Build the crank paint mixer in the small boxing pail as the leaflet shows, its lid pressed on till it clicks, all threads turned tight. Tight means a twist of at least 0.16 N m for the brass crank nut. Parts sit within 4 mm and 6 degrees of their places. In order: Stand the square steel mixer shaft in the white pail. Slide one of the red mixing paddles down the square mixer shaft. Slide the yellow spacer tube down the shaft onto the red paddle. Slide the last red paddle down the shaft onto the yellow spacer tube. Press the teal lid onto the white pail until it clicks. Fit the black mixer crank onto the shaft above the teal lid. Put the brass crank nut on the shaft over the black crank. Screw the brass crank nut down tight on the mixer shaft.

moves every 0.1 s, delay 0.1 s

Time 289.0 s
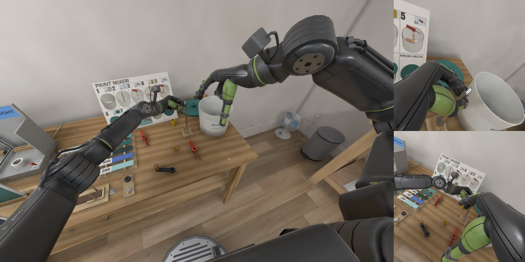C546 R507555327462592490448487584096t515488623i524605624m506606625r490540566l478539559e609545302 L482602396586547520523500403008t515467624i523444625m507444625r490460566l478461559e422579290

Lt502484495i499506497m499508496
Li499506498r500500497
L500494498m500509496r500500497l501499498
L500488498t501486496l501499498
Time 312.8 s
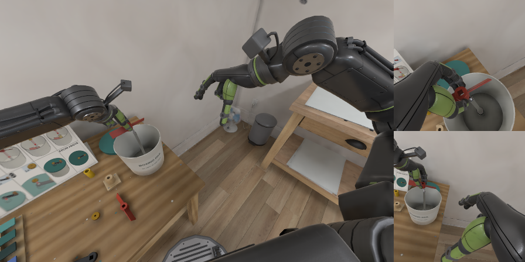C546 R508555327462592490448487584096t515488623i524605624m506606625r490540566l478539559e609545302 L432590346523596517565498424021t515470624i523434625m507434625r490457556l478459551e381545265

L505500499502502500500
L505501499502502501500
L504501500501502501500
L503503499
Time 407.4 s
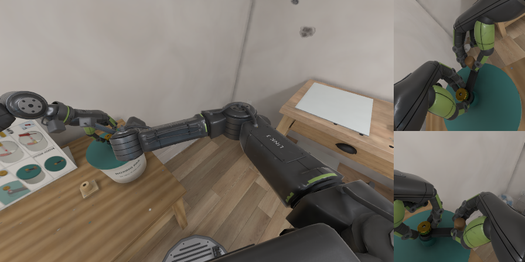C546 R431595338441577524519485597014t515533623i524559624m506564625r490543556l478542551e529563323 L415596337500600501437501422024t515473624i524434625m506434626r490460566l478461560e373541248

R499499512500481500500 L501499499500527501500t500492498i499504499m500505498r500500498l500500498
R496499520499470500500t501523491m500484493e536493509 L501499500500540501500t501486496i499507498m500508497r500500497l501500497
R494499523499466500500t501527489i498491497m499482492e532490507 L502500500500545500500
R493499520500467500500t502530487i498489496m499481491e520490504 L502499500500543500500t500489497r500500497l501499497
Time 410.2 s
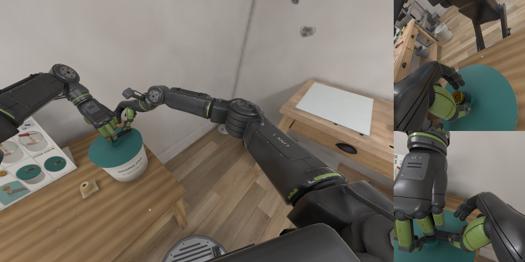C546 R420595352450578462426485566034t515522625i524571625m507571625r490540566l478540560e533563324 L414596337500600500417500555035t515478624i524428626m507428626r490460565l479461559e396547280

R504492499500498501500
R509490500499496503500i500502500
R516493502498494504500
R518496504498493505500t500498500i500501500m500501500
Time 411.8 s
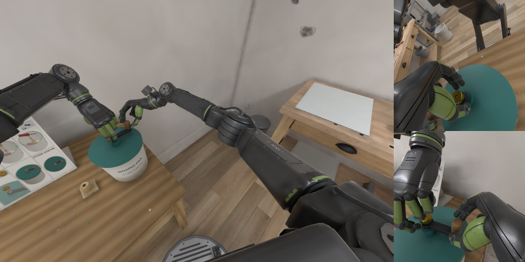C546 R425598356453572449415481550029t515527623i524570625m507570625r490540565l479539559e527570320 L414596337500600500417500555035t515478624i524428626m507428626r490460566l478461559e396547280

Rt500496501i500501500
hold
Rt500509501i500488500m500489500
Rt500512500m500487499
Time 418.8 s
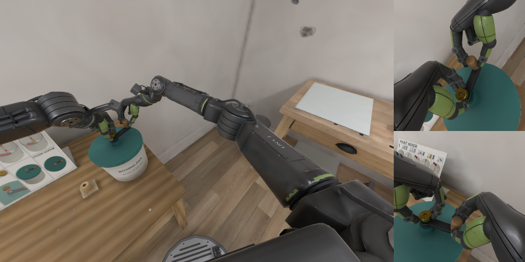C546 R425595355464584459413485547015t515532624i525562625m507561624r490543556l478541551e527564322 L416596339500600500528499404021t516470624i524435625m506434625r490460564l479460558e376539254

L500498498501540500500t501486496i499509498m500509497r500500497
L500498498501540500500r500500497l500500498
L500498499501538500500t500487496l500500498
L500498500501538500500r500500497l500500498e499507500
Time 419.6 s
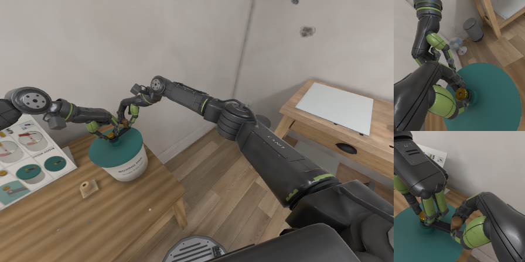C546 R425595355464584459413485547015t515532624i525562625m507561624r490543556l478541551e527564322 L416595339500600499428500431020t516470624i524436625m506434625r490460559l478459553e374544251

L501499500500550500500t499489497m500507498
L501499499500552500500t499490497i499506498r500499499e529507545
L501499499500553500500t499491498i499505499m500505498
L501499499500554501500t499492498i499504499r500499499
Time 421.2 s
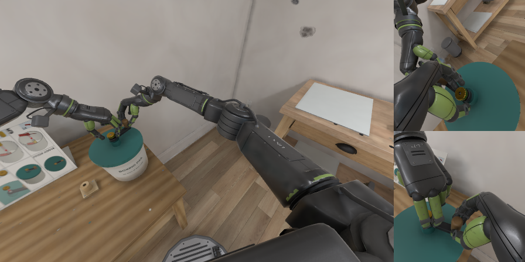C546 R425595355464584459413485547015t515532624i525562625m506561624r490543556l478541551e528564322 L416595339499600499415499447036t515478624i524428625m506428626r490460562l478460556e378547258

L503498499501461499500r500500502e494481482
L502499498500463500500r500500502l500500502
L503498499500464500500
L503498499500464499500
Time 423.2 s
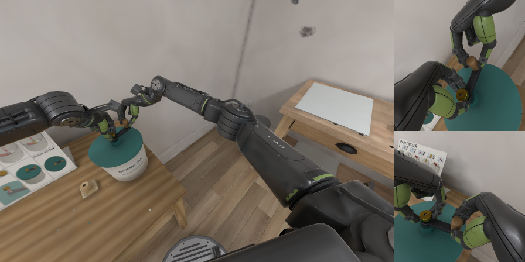C546 R425596355464584459413485547015t515532624i525562625m506561624r490543556l478541551e527564322 L416595339500600500523500403023t516472624i524435626m506434626r490460566l479461559e375542254

L500499498500541500500t500488497m500507497
L500498499501540500500t500488497i499507498r500500497
Ri496482493 L500498500501538499500r500500497l501499498
L500498500501538500500l500500498e501506504
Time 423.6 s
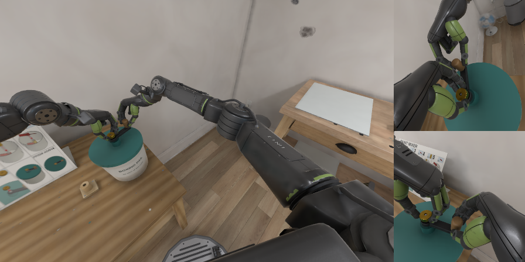C546 R425595355464584459413485547015t515532624i524562625m506561624r490543556l478541551e527564322 L416596339500600499464500407020t516471624i524436625m506435625r490460562l479461556e373544249

L500498499501538500500t499490497r500500497l500500498
L501499499500539500500r500500497l500500498
L501499499500544501500t499491497m500505498l500499498e513508527
L501499499501549501500i499506498r499499498l500499498
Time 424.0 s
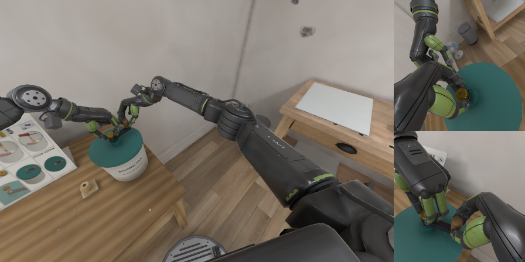C546 R425596355464584459413485547015t515532624i523563625m505561624r490543556l478541551e527564322 L416596339500600499416499445020t516471624i524436625m506435625r491460559l479460553e376548256

L501499500501552500500r499499498
L501499500500553500500
L501499500500553501500t499487497i499507498m500506498r500499499l500499499e543499550
L502499499500551501500
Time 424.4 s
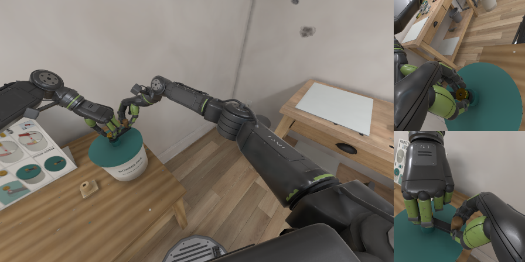C546 R425595355464584459413485547015t515532624i523563625m505561624r490543556l478541551e527564322 L415596340501600500402501521020t516471624i524436625m506435625r490459557l478459552e390550275

L502498499500535501500t500485496i498509498m500508498r500499499
L502499499500517501500t500488497i499507498m500506498
Rt504531486i498482493 L500499498500507501500t500495499i500503499m500502499
L500499498500502501500t500501500i500499500m500499500r500501500
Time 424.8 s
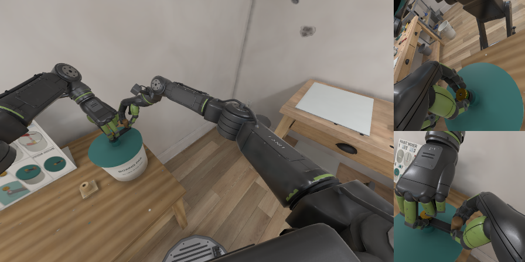C546 R425596355464584459413485547015t515532624i523563625m505561624r490543556l478541551e527564322 L415595340501600500415501553020t516471624i524436625m506436625r490458556l478459551e398549282

L501499498500481501500t500503500i500497500m500496500
L501499498500456501500t499505500i500495500m500495500e462500467
L500499497500445500500t499506500i500493500m500494500r500500503l500501501
L500497497501443500500t499504500i499494500r500501503l500502505
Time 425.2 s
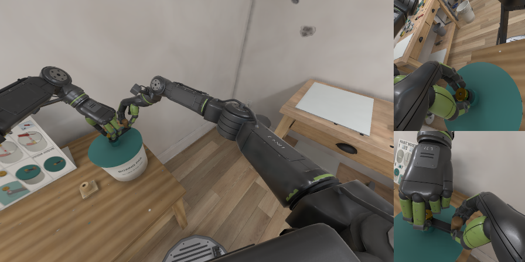C546 R425595355464584459413485547015t515532624i524562625m506561624r490543556l478541551e527564322 L415596339499600500401499515028t516475624i525432625m506431625r490459557l478459551e390549275

L501497497501444500500i499497500r500500507l500501504e468497456
Rt504530487m500489496 L503497498501446499500e476487459
L504498499501451499500r500500504l501500502
L503498499501458499500r500500502
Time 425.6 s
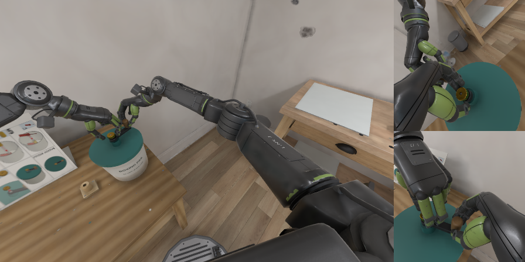C546 R425596355464584459413485547015t515532624i524562625m506561625r490543556l478541551e528564322 L416596339499600500428499431035t515478624i524428625m506428625r490460564l478460556e375545253

L503498499501462499500r500500502l500500502
L503499499500463499500l500500502e500484495
Rt504529487i496483493m500490495 L502499499500463500500
L503498499500464500500e503497506
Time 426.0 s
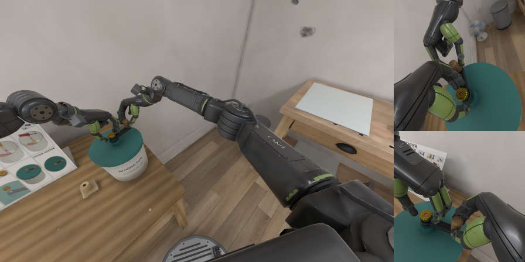C546 R425596355464584459413485547015t515532624i524562625m506561625r490543556l478541551e527564322 L416596339500600500476500403035t515478624i524428625m506428625r490460566l478460558e374539249

L503499499499460500500l500500501e504515514
L503500500499453500500e508519523
Rt504531486i498482493m500489495 L502499501500457500500
L502498500501476500500l501501501
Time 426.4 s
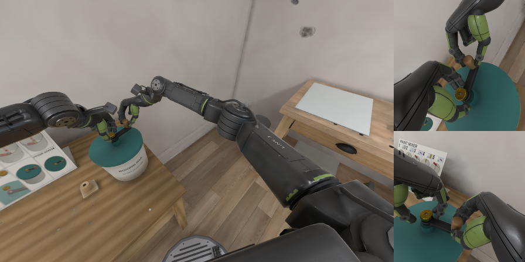C546 R425596355464584459413485547015t515532624i523563625m506561624r490543556l478541551e527564322 L416596339500600500532500405035t515478624i524428625m506428625r490460566l478460559e376543254

hold
L501499498
hold
hold
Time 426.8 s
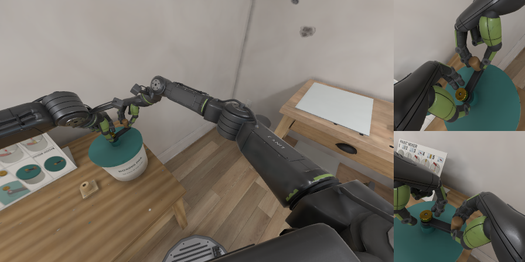C546 R425595355464584459413485547015t515532624i524563625m506561624r490543556l478541551e527564322 L416595339500600500544500410035t515478624i524428625m506428625r490460566l479461560e377544258

hold
L501499499500502500500t500496500i500505500m500505500
L501499499500503500500
Rt504530487m500489496 L501499499500504500500t500496500i500505500m501505500
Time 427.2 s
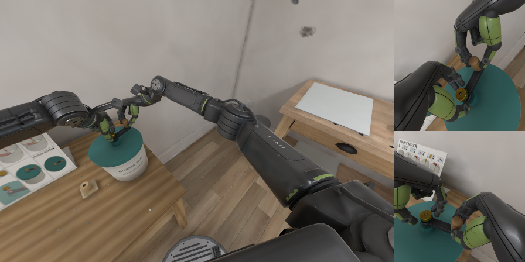C546 R425595355464584459413485547015t515532624i524563625m506561624r490543556l478541551e527564322 L416595339500600500542500409031t515476624i524430625m506430625r490460566l479461560e377544257

L501499499500505500500t500497500i500505500m501505500
L501499499500505500500t500497500m501500500
L501498498500507500500t500497500m500499500
L501498498500521500500m499503499
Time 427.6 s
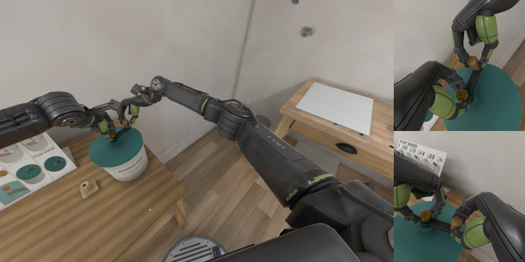C546 R425596355464584459413485547015t515532624i524562625m507562625r490543556l478541551e527564322 L416595339500600500534500406024t515473624i524435626m507432626r490460566l479461560e376544255

L501499498500536501500t500493498i499505498m499507498r500500498l500500498e492503484
Rt505529487i497483493 L500499498501542501500t501489497i499507498m500508497r500500497l501500497
L500498499501541500500t501488497i499507498
L500498499500540499500t500486496i499509498m500507498r500500497l501500497
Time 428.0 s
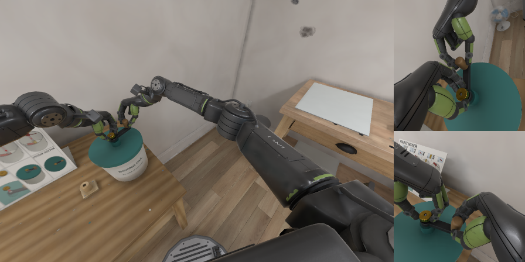C546 R425596355464584459413485547015t515532624i524563625m507561625r490543556l478541551e527564322 L416596339499600500484500401021t516471624i524435625m506435625r490460564l479461558e373545250

L500498499500540500500r500500497e502504505
L500498500501539500500l500500497
L501498500501541500500t499489497i499507498m500506498r500500497
L501499499500546500500t499493498i499505498m500504498l500500498e514509527
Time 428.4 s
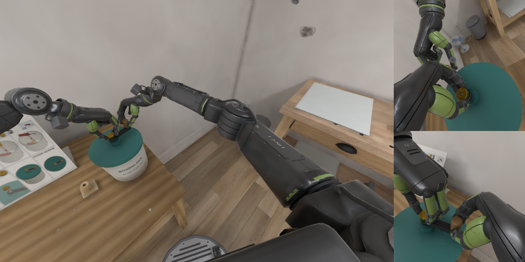C546 R425595355464584459413485547015t516532624i524563625m507561625r490543556l478541551e527564322 L415595339500600500425500434020t516471624i524436626m506435625r490460560l479461554e375549254

L501499499500550500500t498496499i499504499m500502499r500499497l500499498
L501499500501552500500
L501499500501553501500e535502547
L501499499500554501500t499493498m500503499r499499499l500499499
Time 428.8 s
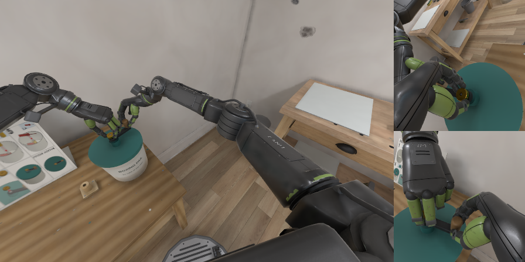C546 R425596355464584459413485547015t516532624i524563625m507561625r490543556l478541551e527564322 L415596339500600500400500506021t515471624i524435626m506435625r491459557l479460552e386552271

L501499499500549501500t500492498m500504499
L501499499500531501500t500491497i499506498r499499499l500499499
L501499498500513501500t500493498i499504499m500503499
L500499498500506501500t499498500i500501500m500501500
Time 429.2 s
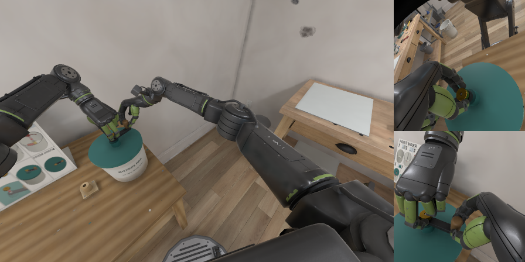C546 R425596355463584459413485547015t516532624i524563625m507561625r490543556l478541551e527564322 L415596339501600500415501552021t516471624i524436625m506435625r490458557l478459551e398552282

L500499498500498501500t500502500i500498500m500498500r500501501l500501501
Re496500500 L501499498500476501500t500504500i500496500m500496500e480499484
L501499498500454501500t500505500i500493500m500494500
L500498497500444500500t500506500i500494500m500494500r501501502l501501504
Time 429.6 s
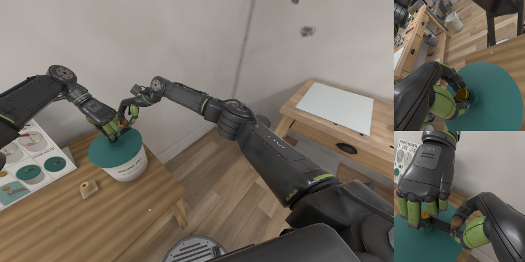C546 R425596355464584459413485547015t516532624i524563625m507561625r490543556l478541551e527563322 L415596339500600500405500532027t516474624i524432626m506433625r490459557l478460552e394550279

Rt503529488i497483494m499490496 L501497497501442500500t499503501r500500506l501501503e461500452
L502498498500445500500i500499500m500499500r500500505
L503497499501448499500r500500503l500500502e479487464
L503498499501454499500i500501500r500500502
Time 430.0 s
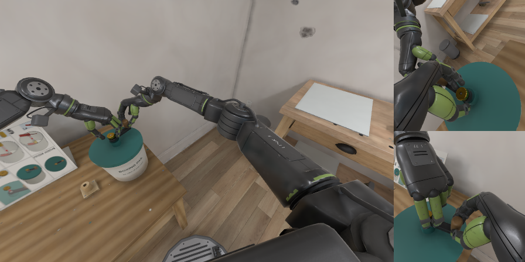C546 R425596355464584459413485547015t515532624i523563625m507561625r490543556l478541551e528563322 L415596339499600499413499450035t515478625i524427626m506428625r490460562l479461555e378551260

L503498498501459499500r500500502l500500502
L503498499501461500500r500500502
Rt503528488 L503498499500462500500r500500502l501500502
Ri497484494 L503498499500462499500
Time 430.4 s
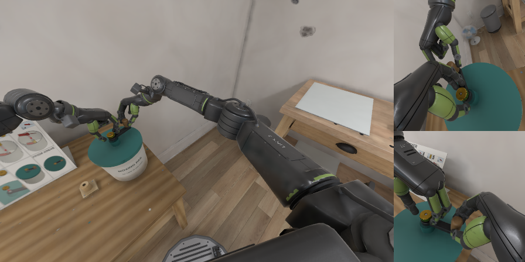C546 R425595355464584459413485547015t515532624i523563625m507561625r490543556l478541551e527563322 L416595339499600500466500406035t515478625i524428626m506428625r490460565l478461558e373543249

L503499499500462499500l500500502e502501506
L503500500499457500500l500500501e506516518
L502499501499451500500e511518527
L502499500500462500500
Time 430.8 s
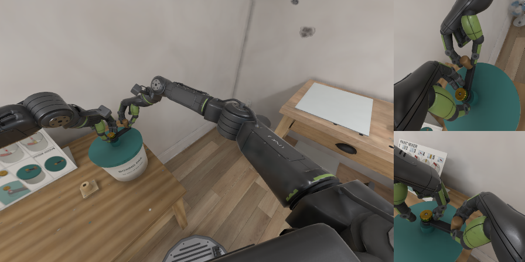C546 R425596355464584459413485547015t515532624i522563625m507561625r490543556l478541551e527563322 L416596339501600499530499405035t515478625i524428626m506428625r490460566l479461559e376547255

L502498500501483501500
L501498499
L500499498500499500500
hold
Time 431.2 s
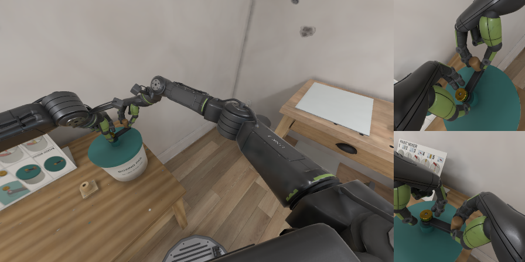C546 R425595355464584459413485547015t515532624i522563625m507561625r490543556l478541551e527563322 L416595339500600501545501410035t515478625i524428626m506428625r490460566l479461559e377547258

hold
hold
L501499499499502500500t500493500i500506500m500505500
L500499499500504500500
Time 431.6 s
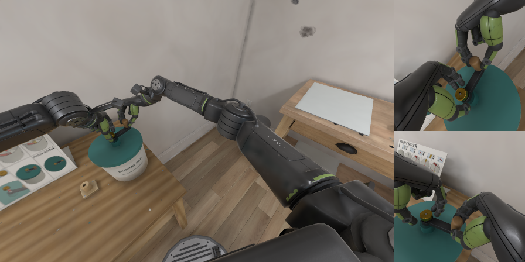C546 R425595355464584459413485547015t515532624i522563625m507561625r490543556l478541551e527563322 L416596339500600500544500410033t515477625i524429626m506429625r490460566l479461559e377547258

L500498499500505500500t500493500i500506500m500505500
L501499499500505500500t500497499i500502499m500501499
L502499499500504500500t501493498i499504499m500503499r500500499l500500499
L502499499500507500500t501488496i499506498m500505498r500500497l501500497
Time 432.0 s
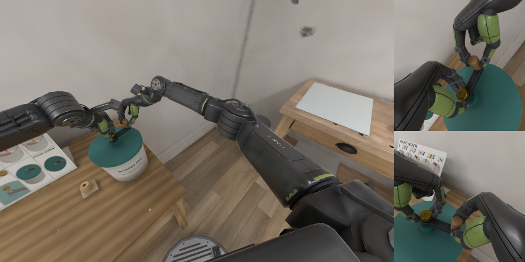C546 R425595355464584459413485547015t515532624i522563625m507561625r490543556l478541551e527563322 L416596339500600500537500407023t515471624i524434625m506433625r490460566l479461559e376548256

L501498499500523500500t501485496i499508498m500507498
L500498499501538500500t501485495m500507497r500500497l501499497e491500481
L500498498501543500500i499509497m500508497r500500497l501499498
L500498498501541500500i498509498l500500498
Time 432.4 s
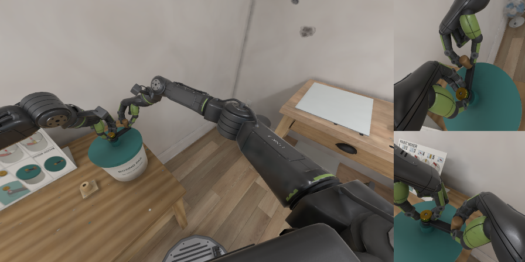C546 R425596355464584459413485547015t515532624i522563625m507561625r490543556l478541551e527563322 L416596339500600499490499401020t516469624i524434625m506434625r490460562l479460556e373548250

Rt502528488m499489495 L500498500501540500500t500486496r500500497l500500498
L501498500501540500500l500500498
Re497500499 L501498500501541501500r500499497l500499498e506503514
L500498499500543501500t500487496i499508498m500507498l500499498
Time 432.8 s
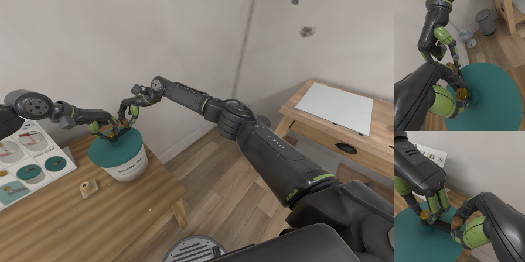C546 R425596355464584459413485547015t515532624i522563625m506561625r490543556l478541551e528563322 L415596339500600500435500424020t515470624i524435626m506434625r490460559l479460553e374551252

L500498499500547500500t500488497i499507498m500506498
L501499499500551500500t500489497r499499498l500499499
Re496500499 L501499499501553500500t500490497m500506498l500499499e530502545
L502499499501553500500i499506498m500505498
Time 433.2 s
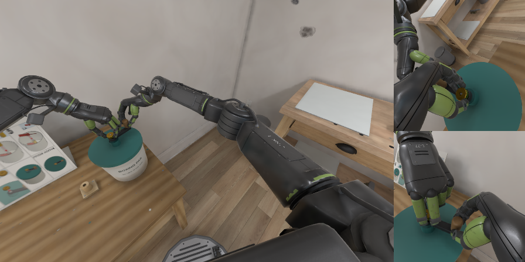C546 R425596355464584459413485547015t515532624i522563625m506561625r490543556l478541551e528563322 L415596339501600500401501490021t515470624i524435625m506434625r490459557l478459551e383553267

L502499499500553501500t500491497r500498499
L502499499500546501500t500490497
L501499499500527501500t501488497m500505498
L500499498500511501500t500492498i500504499m500503499
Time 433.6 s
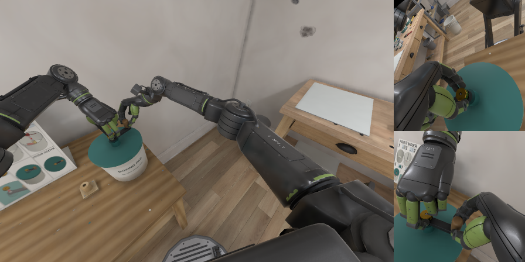C546 R425596355464584459413485547015t515532624i522563625m506561625r490543556l478541551e527563322 L415596340501600500412501548021t515470624i524435625m506434625r490457556l478458551e396552280

L500499497500505501500t500499500i500501500m500501500r500501500
L500499497500495501500t500502500i500498500m500498500
L501499498500471501500t500504500i500496500m500496500e475501480
L501499498500451501500t500506500i500494500m500494500r500501502l500501501
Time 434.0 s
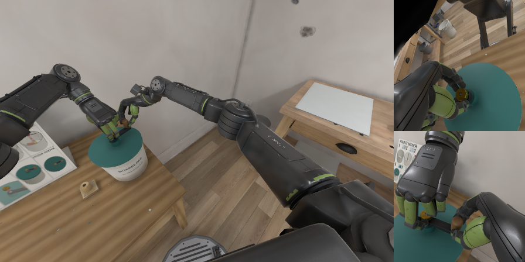C546 R425596355464584459413485547015t515532624i522563625m506561625r490543556l478541551e527563322 L415596339500600500411500545024t514472624i524434625m506433625r490458556l478458551e398552282

L500498497500443500500r500503503
L501497497501443499500m500498500r500501506l501502505e462499452
L502497498501446499500r500501504l501501504
L504497499501449499500r500500503l501502504e480489465
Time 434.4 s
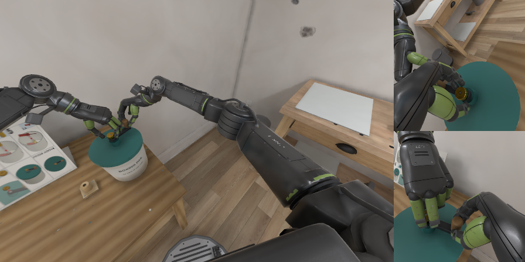C546 R425595355464584459413485547015t515532624i522563625m506561625r490543556l478541551e528563322 L415596339499600500410499456034t514477624i524428625m506428625r490460561l479460555e378552258

L504498500501454499500r500500502l500500504e487486474
L503498499500459499500r500500502l500500504e492489482
L502498498500461499500r500500502
L502498499500461500500r500500502
